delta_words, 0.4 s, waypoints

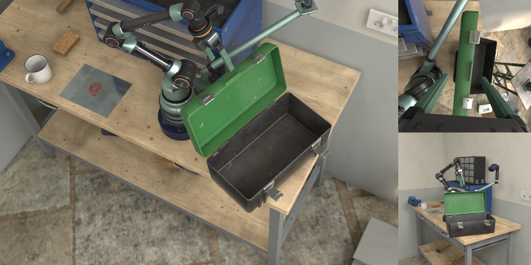R -54 1405 1107, 31 95 -8, 65 -27 -71, 80. Camera 1794, -7 85 52, 100 9 0

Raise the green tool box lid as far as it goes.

R left 4 up 14 tipaway 0 open 1
